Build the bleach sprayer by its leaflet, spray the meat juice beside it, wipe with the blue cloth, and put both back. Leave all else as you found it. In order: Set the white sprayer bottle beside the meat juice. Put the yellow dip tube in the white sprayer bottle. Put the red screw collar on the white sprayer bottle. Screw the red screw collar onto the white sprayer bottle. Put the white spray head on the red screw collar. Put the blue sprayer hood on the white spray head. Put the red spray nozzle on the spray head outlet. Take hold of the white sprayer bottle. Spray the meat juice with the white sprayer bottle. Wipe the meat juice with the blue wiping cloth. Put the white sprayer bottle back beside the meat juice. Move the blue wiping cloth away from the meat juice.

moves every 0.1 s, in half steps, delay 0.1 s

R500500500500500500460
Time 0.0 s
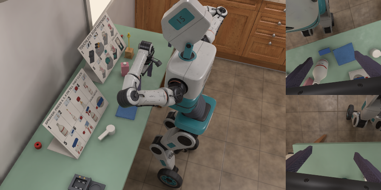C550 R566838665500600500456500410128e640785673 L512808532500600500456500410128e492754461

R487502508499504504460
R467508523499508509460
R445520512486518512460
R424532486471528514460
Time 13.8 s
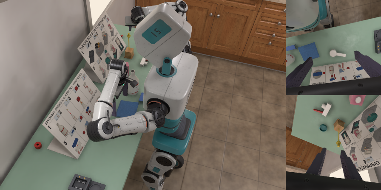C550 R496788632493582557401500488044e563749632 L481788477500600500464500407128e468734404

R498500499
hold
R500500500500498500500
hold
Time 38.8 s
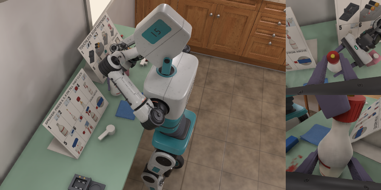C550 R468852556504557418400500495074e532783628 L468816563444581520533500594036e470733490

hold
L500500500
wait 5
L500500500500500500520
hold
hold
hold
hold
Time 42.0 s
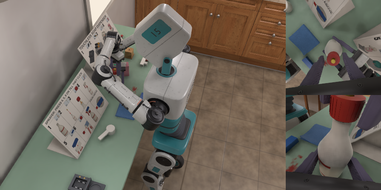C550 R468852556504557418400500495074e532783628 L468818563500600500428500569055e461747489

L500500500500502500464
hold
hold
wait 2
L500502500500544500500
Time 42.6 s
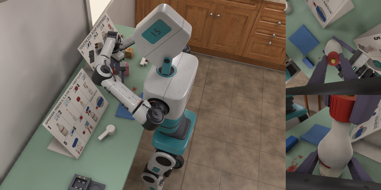C550 R468852556504557418400500495074e532783628 L468818563500600500428500570036e461747489

L500504500500590500500
L500504500500606500500
L500504500500608500500
L500504500500608500500
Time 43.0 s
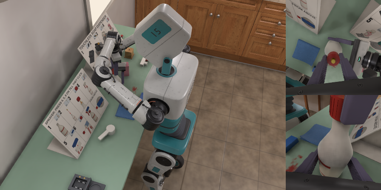C550 R468852556504557418400500495074e532783628 L468818563500600500474500596036e460749489

L500504500500608500500
L500504500500608500500
L500504500500608500500
L500504500500608500500
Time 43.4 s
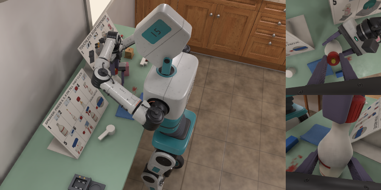C550 R468852556504557418400500496074e532783628 L468818563500600500552500585036e459752489

L500504500500608500500
L500504500500608500500
L500504500500608500500
L500504500498608499500
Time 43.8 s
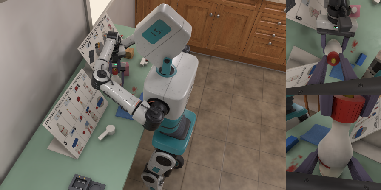C550 R468852556504557418400500496074e532783628 L468818563500600500598500520036e458755489

L500504500498608499500
L500504500500608500500
L500504500500608500500
L502504501500608500500
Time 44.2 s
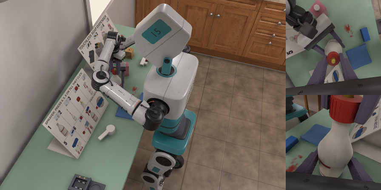C550 R468852556504557418400500496074e532783628 L468818563500600500582500443036e458757489

L502504501500608500500
L500504500500608500500
L500504500500608500500
L502504501500608500500
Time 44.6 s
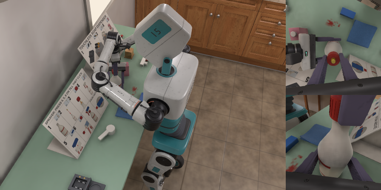C550 R468852556504557418400500496074e532783628 L468818563500600500514500401036e457759489

L502504501500608500500
L500504500500608500500
L500504500500608500500
L500504500500608500500
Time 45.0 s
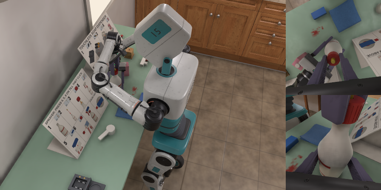C550 R468852556504557418400500496074e532783628 L468818563500600500438500422036e457761489

L500504500499600502500
L500504500499564502500
hold
L500504500500504500500
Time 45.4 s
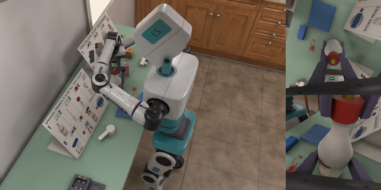C550 R468852556504557418400500496074e532783628 L468818563500600500403500478036e457761490

hold
L500504500500500500516
hold
hold
hold
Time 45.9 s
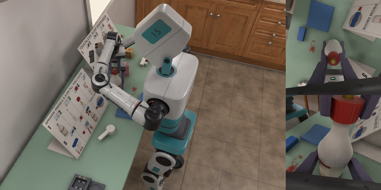C550 R468852556504557418400500496074e532783628 L468818563500600500402500479036e457762490

L500500500500492500500
L500498500500456500500
L500496500500416500500
L500498500500398500500
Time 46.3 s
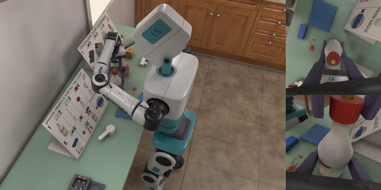C550 R468852556504557418400500495074e532783628 L468819563500600500406500466052e457762490

L500500500500396500500
L500500500500396500500
L500500500500396500500
L500500500500396500500
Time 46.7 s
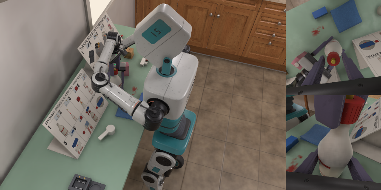C550 R468852556504557418400500495074e532783628 L468818563500600500458500409052e457760490

L500500500500394500500
L500500500500394500500
L500500500500396500500
L500500500500396500500
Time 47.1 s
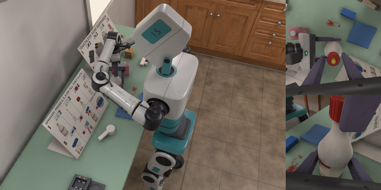C550 R468852556504557418400500495074e532783628 L468818563500600500536500407052e458759490

L500500500500396500500
L500500500500396500500
L500500500500396500500
L500500500500396500500
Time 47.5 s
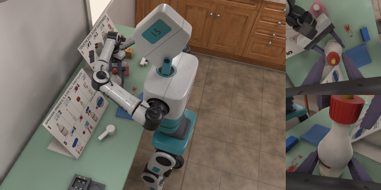C550 R468852556504557418400500495074e532783628 L468818563500600499592500460052e458757490

L500500500502394501500
L500500500502394501500
L500500500500396500500
L500500500500396500500
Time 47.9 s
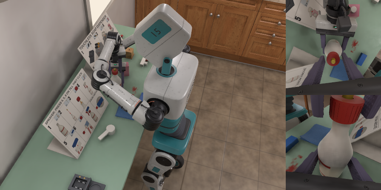C550 R468852556504557418400500495074e532783628 L468818563500600500592500538052e458755489

L500500500500396500500
L500500500500396500500
L500500500500396500500
L500498500500396500500
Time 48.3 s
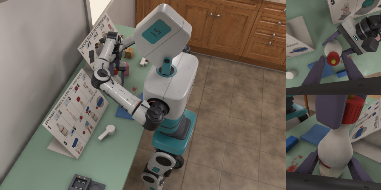C550 R468852556504557418400500495074e532783628 L468818563500600500538500593052e459753489

L500498500500396500500e506482499
L500500500500394500500
L500500500500396500500
L500500500500396500500
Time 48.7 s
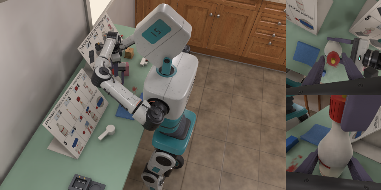C550 R468852556504557418400500495074e532783628 L468818563500600500460500592052e460749489

L500500500500402500460
L500500500500440500460
L500500500500480500460
L500500500
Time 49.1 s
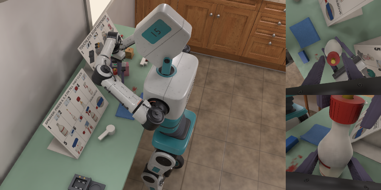C550 R468852556504557418400500495074e532783628 L468818563500600500412500548052e461746489

hold
L500500500500500500464
hold
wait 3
L500500500500544500500
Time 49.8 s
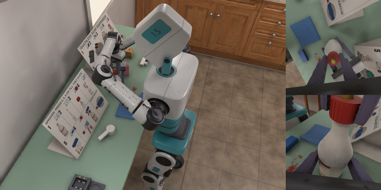C550 R468852556504557418400500495074e532783628 L468818563500600500412500547036e461746489

L500500500500590500500
L500500500500604500500
L500500500500604500500
L500500500500604500500
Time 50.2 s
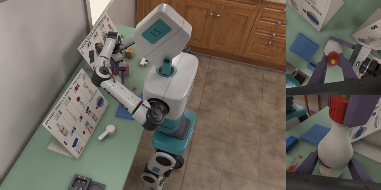C550 R468852556504557418400500496074e532783628 L468818563500600500456500590036e460749489

L500500500500604500500
L500500500500604500500
L500500500500604500500
L500500500500606500500
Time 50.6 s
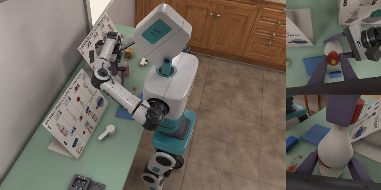C550 R468852556504557418400500496074e532783628 L468818563500600500533500594036e459752489

L500500500500606500500
L500500500500604500500
L500500500500604500500
L500500500500606500500
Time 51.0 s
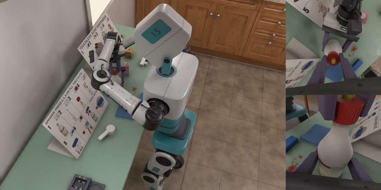C550 R468852556504557418400500496074e532783628 L468818563500600500591500542036e458755489

L500500500500606500500
L500500500500604500500
L502500501500604500500
L502500501500604500500
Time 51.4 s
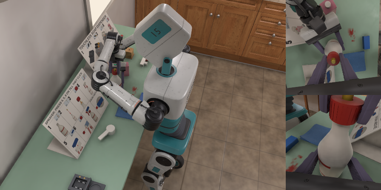C550 R468852556504557418400500496074e532783628 L468819563500600500593500464036e458757489

L500500500500604500500
L500500500500606500500
L500500500500606500500
L500500500500604500500
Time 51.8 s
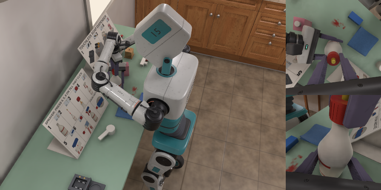C550 R468852556504557418400500496074e532783628 L468819563500600500539500408036e457759490

L500500500500604500500
L500500500500604500500
L502500501500606500500
L502500501500606500500
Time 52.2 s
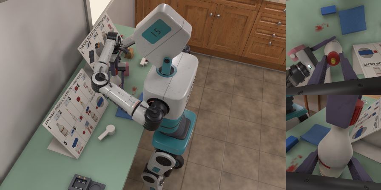C550 R468852556504557418400500496074e532783628 L468819563500600500462500408036e457760490

L500500500500604500500
L500500500500604500500
L500500500500598500500
L500500500500560500500
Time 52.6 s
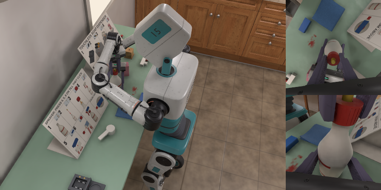C550 R468852556504557418400500496074e532783628 L468819563500600500407500462036e457762490

L500500500500522500500
L500500500500504500500
hold
L500500500500500500516
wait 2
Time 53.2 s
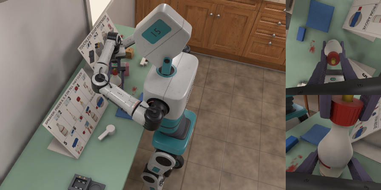C550 R468852556504557418400500495074e532783628 L468819564500600500402500480036e457762490

hold
hold
hold
L500500500500492500500
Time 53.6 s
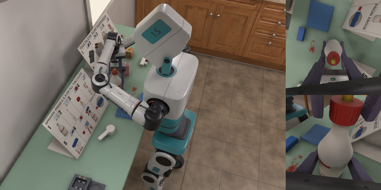C550 R468852556504557418400500495074e532783628 L468819564500600500402500480052e457762490

L500500500500454500500
L500500500500416500500
L500500500500400500500
L500500500500396500500
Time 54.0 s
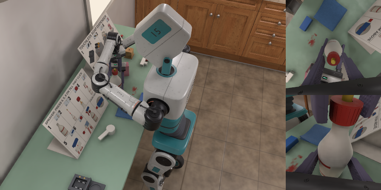C550 R468852556504557418400500495074e532783628 L468819564500600500420500441052e457761490

L500500500500394500500
L500500500500396500500
L500500500500396500500
L500500500500396500500
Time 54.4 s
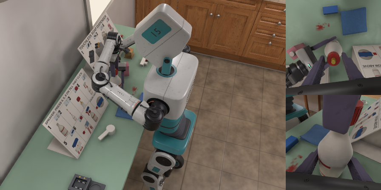C550 R468852556504557418400500495074e532783628 L468819564500600500486499401052e457760490

L500500500500396500500
L500500500502394501500
L500500500502394501500
L501500498500396500500
